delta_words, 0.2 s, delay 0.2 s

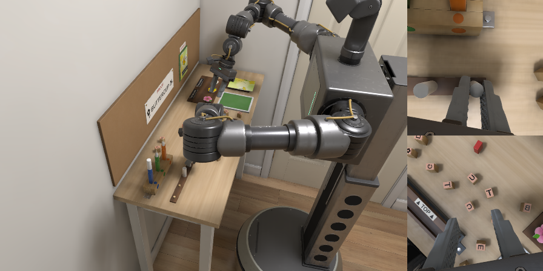R 75 770 1157, -29 93 -24, -64 0 77, 40. L -29 888 850, -36 91 19, 47 0 88, 14. Base. Camera 923, 2 66 75, 100 -3 0

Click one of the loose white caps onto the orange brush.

L up 16 tipaway 0 close 8 B500500500
